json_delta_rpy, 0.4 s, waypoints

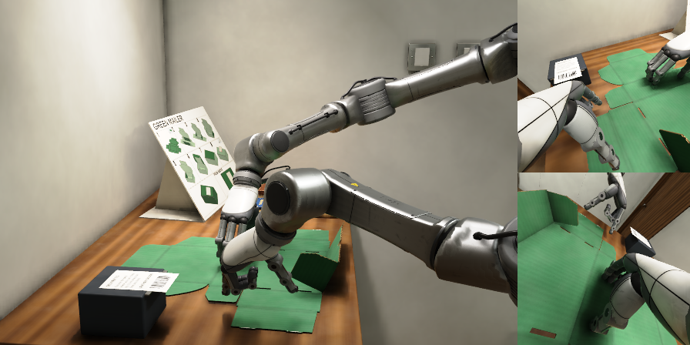R 721 -42 18, 2 1 -100, 21 98 1, 82, tips 11 2 134, 25 99 135, 6 101 135, -11 100 131. L 657 204 53, -18 -41 -89, -98 6 17, 72, tips 9 10 133, 16 -110 135, 7 -47 80, -10 -44 72. Base. Camera 538 1118 463, 12 -97 -22, -99 -13 -1

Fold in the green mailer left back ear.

{"right": {"position": {"x": -2.4, "y": -0.7, "z": -10.2}, "rotation": {"roll": -0.7, "pitch": 0.7, "yaw": 0.5}, "grip": 0.64, "thumb": {"thumb_x": 1.0, "thumb_y": 6.1, "thumb_z": 0.8}, "index": {"index_x": 0.0, "index_y": 0.1, "index_z": 0.0}, "middle": {"middle_x": 1.0, "middle_y": -1.5, "middle_z": 1.0}, "ring": {"ring_x": 0.0, "ring_y": -0.7, "ring_z": 0.0}}, "left": {"position": {"x": 21.7, "y": -12.4, "z": 5.0}, "rotation": {"roll": 3.1, "pitch": -8.5, "yaw": -23.8}, "grip": 0.51, "thumb": {"thumb_x": 2.1, "thumb_y": -10.6, "thumb_z": 1.1}, "index": {"index_x": 0.0, "index_y": 17.8, "index_z": -1.8}, "middle": {"middle_x": -0.1, "middle_y": 0.0, "middle_z": -0.2}, "ring": {"ring_x": 0.0, "ring_y": 0.0, "ring_z": 0.1}}, "base": {"forward": 0.0, "left": -0.1, "turn_left": -0.1}}
